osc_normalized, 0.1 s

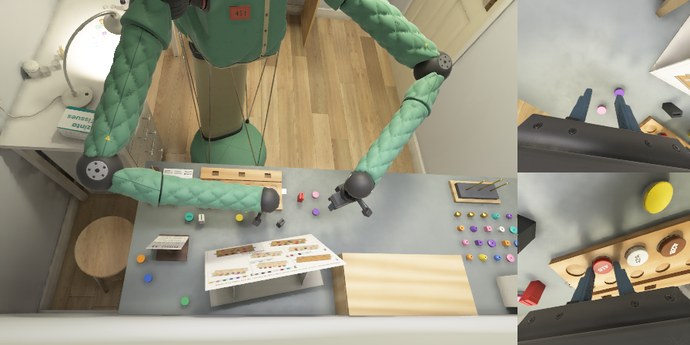R 610 -113 34, -30 17 -94, -50 -87 0, 34. L 762 127 106, 0 0 -100, 0 -100 0, 42. Base. Camera 918 -396 1143, -34 26 -90, 41 91 10

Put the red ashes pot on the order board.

[0.000, 0.000, 0.000, 0.000, 0.000, 0.000, 0.13, 0.000, 0.000, 0.000, 0.000, 0.000, 0.000, 0.24, 0.000, 0.000, 0.000]
